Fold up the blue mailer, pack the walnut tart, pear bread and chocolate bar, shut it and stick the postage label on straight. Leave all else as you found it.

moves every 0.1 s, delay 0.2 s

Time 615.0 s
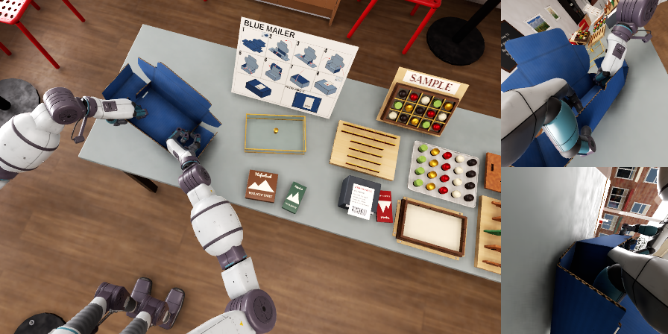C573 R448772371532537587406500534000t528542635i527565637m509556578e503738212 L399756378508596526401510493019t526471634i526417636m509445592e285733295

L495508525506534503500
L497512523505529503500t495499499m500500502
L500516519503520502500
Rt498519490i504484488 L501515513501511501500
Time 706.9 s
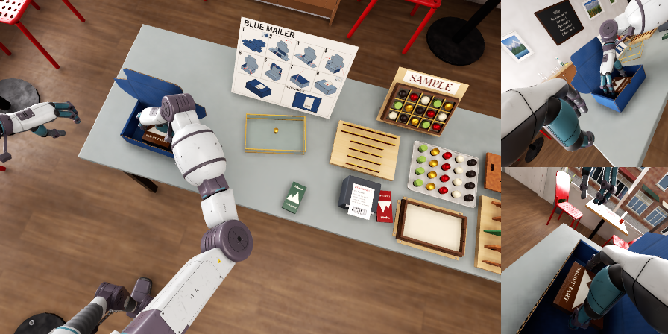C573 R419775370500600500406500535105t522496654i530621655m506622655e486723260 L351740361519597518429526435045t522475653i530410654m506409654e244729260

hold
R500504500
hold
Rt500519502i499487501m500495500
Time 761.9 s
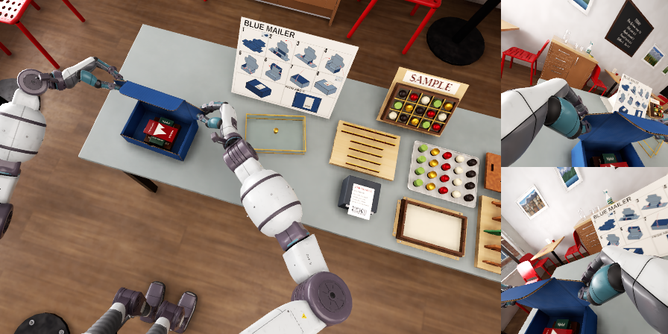C573 R464740373422550538544500590003t522550654i529570655m506576655e545699225 L389740401583550476472500404000t521452654i530433655m506431655e303738283

Rt503523490i500482493m500492497 Lt503476490
Ri499482493 Lt503476490i500515493m501510495
R501499499 Lm501510496
hold
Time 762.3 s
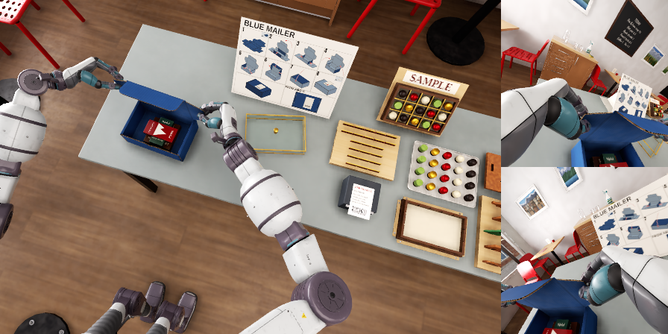C573 R464740373422550538544500590000t522551652i530568655m506571653e545699225 L390740401583550476472500404000t522451653i531434654m506432654e303738283

Li498514494
hold
hold
R498500497500507500500e494520491 L498500497499492500500
R496500493500514499500 L497501494499485500500
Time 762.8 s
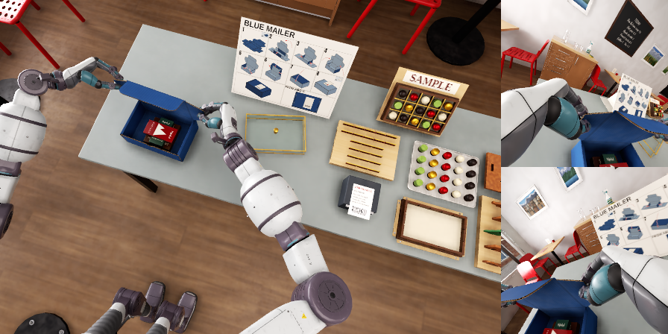C573 R464740373422550538544500590000t521551652i529568655m506571653e545699225 L390740401583550476472500404000t521451653i529434654m506432654e303738283

R494500489500518499500 L497501488500482501500
R493499488500519500500 L497501486500481501500
R492499489501519500500 L499501485500482500500
R491500490501519500500 L501501484500483499500
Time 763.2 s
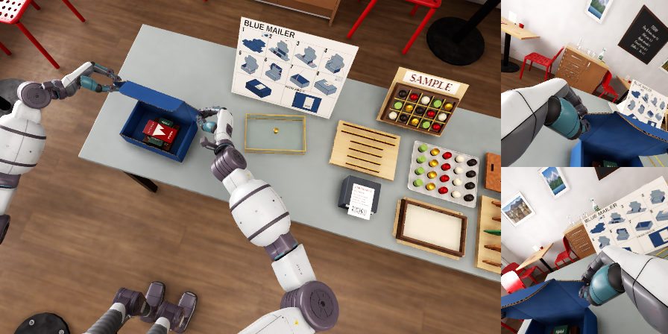C573 R462740370432551554562501578000t521551652i529567655m506572654e538717218 L389740398586551496495499400000t521451653i529434654m505431655e298744272

R488500490501518500500 L504501483500483500500
R485499491501518500500 L506501483500483500500
R483499492500518500500 L509501483500483500500
R481500495500517500500t504520492m501492497e463528511 L512501484500483500500
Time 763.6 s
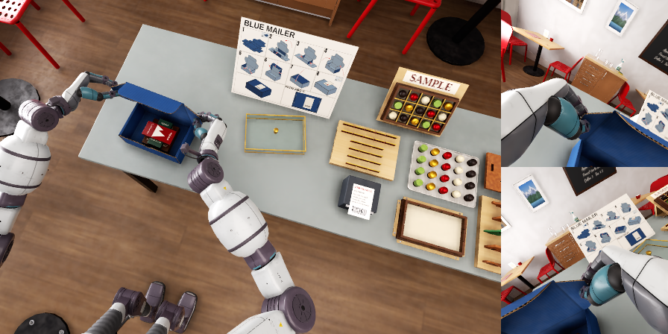C573 R459740366448550569580500559000t520552652i529568655m506573654e526732215 L389740393585551517520500402000t521450652i529433654m505432654e302753259

R480500497501517500500e462525514 L514502486500483500500
R480501499501517500500 L515502487500484500500
R480501501500517500500 L517503488500484500500i500517493m501506497e552518477
R480501503500517499500i500481491m500497498 L518503489500483500500e544513482
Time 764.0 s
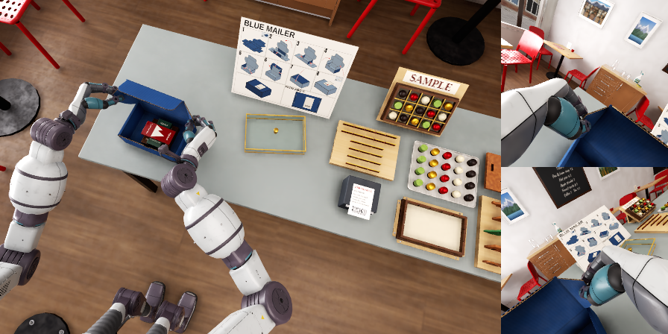C573 R453740364469550581594501535000t522551652i529569655m507569653e511743219 L392740388577550540546500411000t523451653i529432654m506435653e320763247

R481500504500516499500 L518503491499484501500e536508487
R482500505500515500500 L518503493499486501500e529505492
R487499505500510500500 L515502496500491500500e519502497
R492500503 Lt500476490e507501499
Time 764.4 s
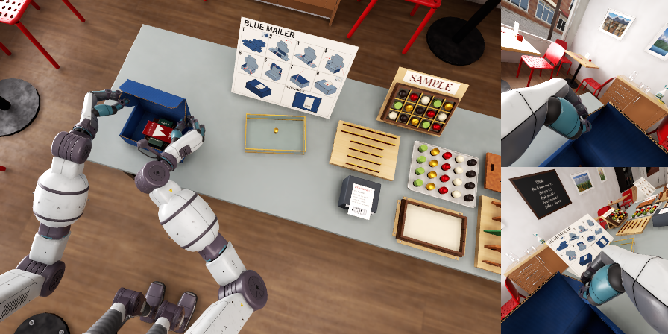C573 R447740366488550586599501513000t524551653i531571655m506568652e494749227 L397740385566550557565500424000t524451653i529431655m506434653e336767240

Rt500522491i498479492m500500501
L505502499499502500500
hold
Rt500519492i499482493 L505502500t499479492i500515494m500504498
R504500500500492500500t500508498i500492498 L501502501499508500500t499491497i500506498m500502499e471495510
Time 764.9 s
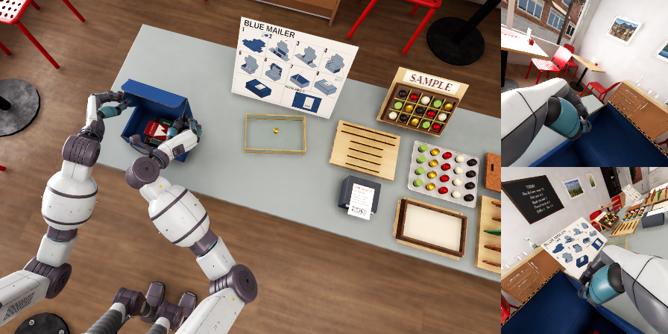C573 R447740366491550586599500511000t523551653i530571655m506568652e491750229 L397740385564550558567500426000t524451653i529431655m506434653e338768240

R513499498500483500500t501500500i501500500 L496502503499515500500t500501500i500499500m500499500e443488519
R521499495499479500500t501500500i501501500m500501500 L488502507499520500500e426481523
R525499494499479500500t500500499 L481501509499521500500m500499500e422474524
R527499490500479500500t500500499i500501500m500502500 L473500509500521500500t500500499i500499500m500498500e419466523
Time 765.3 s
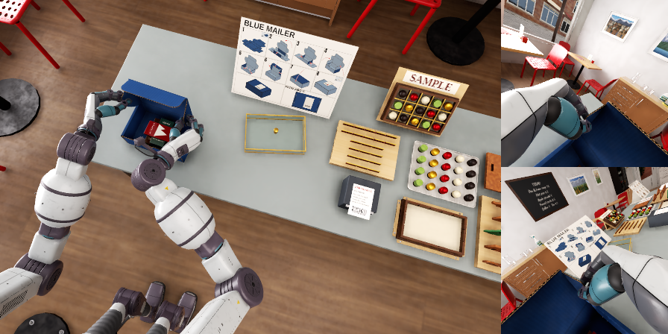C573 R450740365479550584597500524001t523549653i530572656m506568653e503747223 L396740386571550550557500418001t524453653i529429655m506434653e320764246

R527498486500479500500t500498500i500503500m500502500 L469499506500521500500t500502500i500498500m500497500e418459520
R526498481500480501500t499492500i500506500m500507500 L466498503500520499500t499506500i500494500m500493500e419451519
R525498481500480501500t499488500i500508499m500511501 L467497502500520499500t498510500i500492500m500489500e424445520
R521499494499478498500t498486500i500509499m500514501 L478497510500522501500t498512500i501490500m500488501e443444530
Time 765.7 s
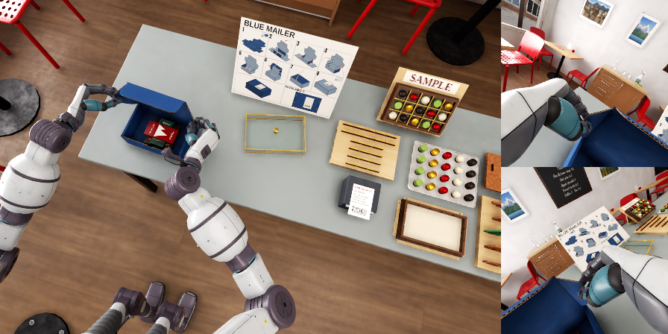C573 R460740360456551574586500551004t523548653i530574655m506571653e525735209 L387741388582551527532500405004t524454653i529428655m506431653e289748255

R517498511499475496500t499487500i500510499m500514501 L492496521502524504500t499512500i501489500m500488501e471453541
R515497523499475495500t499488500i500511500m500513501 L501495528503524505500t499511500i501489500m500489501e494464546
R514498525498475494500t500488500i500511500m499512500e528446525 L504497528503524505500t500511500i500488500m500489500e511477545
R511495521499478495500m499507500e520452526 L505494523503521504500t500509500m500491500e520486540
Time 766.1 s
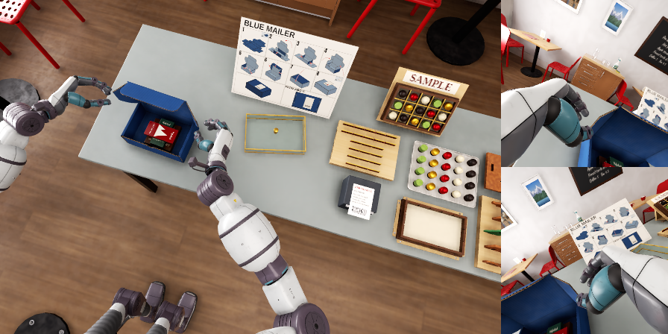C573 R467740360436554554563497578037t522530653i530587654m506589654e542716208 L380740393584554499496503400034t522469653i530414655m506415655e275730270

R507493516500482496500m500503500e513458525 L506493516503518504500
R504495514499484496500m500499500e509461525 L507494513503516504500
R503494515499485496500e506462527 L508494513503514503500
R501496515499486496500e502468527 L510496512502513503500
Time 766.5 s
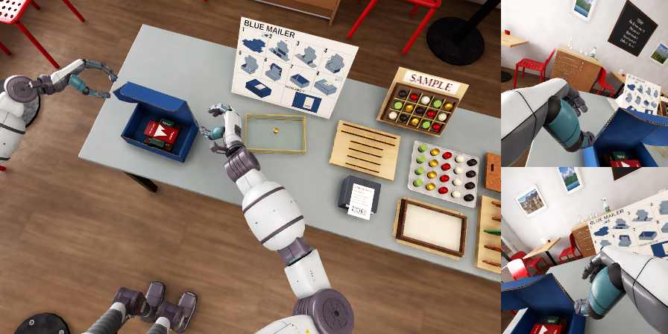C573 R470738367428559537541494591052t522522653i530594654m506596654e548698219 L383738400578559481472506404051t522477653i530406655m506406655e284725285

R500496515499486497500e497480524 L511497511502513503500
R498494515500487497500e491495521 L511494510502513503500
R494493516500484496500e484508524 L515495508502515504500
R488493519500479494500 L522493507503520505500
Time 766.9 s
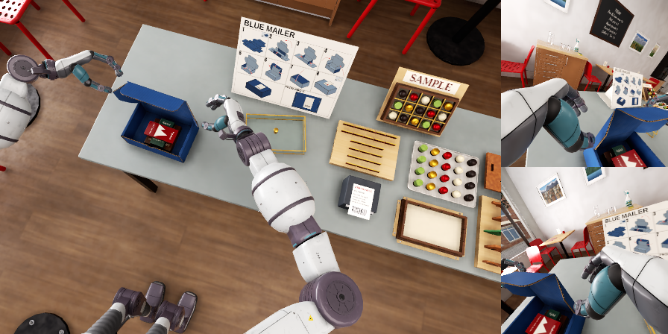C573 R470736372425563522523493597052t522522653i530594654m506595654e547690229 L386737404571563468453508412052t522478653i530406655m506406655e295721295

R487494517500481495500 L521494506503518505500
R492496510 L511496505502510503500
R499499502500498499500
R500498498
